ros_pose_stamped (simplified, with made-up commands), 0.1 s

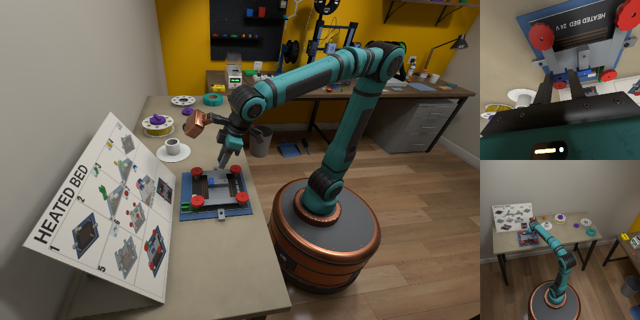R 546 316 91, 31 9 -95, -31 95 -1, 30. Camera 424 906 563, 8 -79 -61, -99 -14 6
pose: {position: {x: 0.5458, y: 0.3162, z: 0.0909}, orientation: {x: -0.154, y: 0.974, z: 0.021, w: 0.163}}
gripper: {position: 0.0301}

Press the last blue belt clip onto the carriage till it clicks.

pose: {position: {x: 0.5247, y: 0.3633, z: 0.0889}, orientation: {x: -0.153, y: 0.975, z: 0.024, w: 0.162}}
gripper: {position: 0.0202}
